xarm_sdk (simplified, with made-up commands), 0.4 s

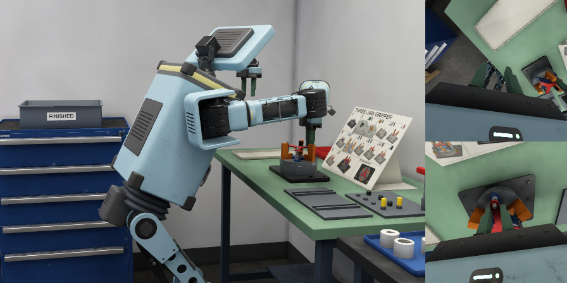R 555 -24 127, 0 0 -100, -14 -99 0, 19. L 456 359 306, 0 0 -100, 49 -87 0, 38. Base. Camera -570 -1829 487, 36 92 -17, 93 -36 1
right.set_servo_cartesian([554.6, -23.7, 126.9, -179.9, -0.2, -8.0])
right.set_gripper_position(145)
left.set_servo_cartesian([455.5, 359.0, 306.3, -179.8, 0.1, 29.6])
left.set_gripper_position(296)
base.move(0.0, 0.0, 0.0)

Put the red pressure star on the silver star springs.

right.set_servo_cartesian([553.8, -23.4, 126.6, -180.0, -0.2, -7.9])
right.set_gripper_position(222)
left.set_servo_cartesian([455.3, 359.1, 306.5, -179.8, 0.0, 29.6])
